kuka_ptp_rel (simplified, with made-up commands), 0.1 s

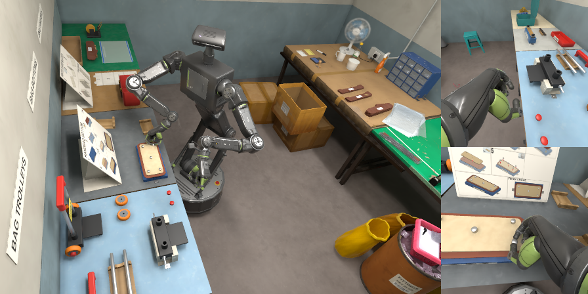R joints 76 14 -124 115 -153 97 -2, 402 -46 39, 35 29 -89, 64 -77 0, 3, tips 18 33 106, 18 59 108, 7 44 66, -10 41 59, -21 40 54. L joints 23 57 -26 115 16 -86 119, 519 392 173, 56 -16 -82, -27 -96 1, 13, tips 18 -27 106, 17 -67 107, 6 -43 74, -10 -40 66, -21 -39 60. Torso joints 472. Base. Camera 1219 944 1332, -61 -38 -70, -64 76 15

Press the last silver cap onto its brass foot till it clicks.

R: PTP_REL {A1 -0.18, A2 -0.05, A3 -0.13, A4 -0.26, A5 -0.18, A6 -0.16, A7 0.04}
R: GRIP(0.0)
L: GRIP(13.6)
